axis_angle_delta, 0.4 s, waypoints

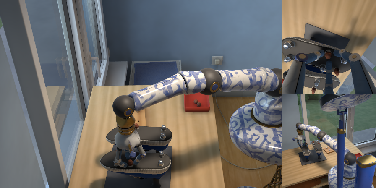R 627 303 180, 0 0 -100, 97 -23 0, 30, tips 0 -23 147, 20 11 147, -20 12 146. Base. Camera 473 1354 1278, 7 -80 -60, -100 -5 -6

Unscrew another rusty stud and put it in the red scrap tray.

position: -0.1 0.0 -0.2; rotation: 0.00 0.00 -1.00 55.6; gripper: 3.0; thumb: 0.0 0.0 0.0; index: 0.0 0.0 0.0; middle: 0.0 0.0 0.1
base: 0.0 0.0 0.0
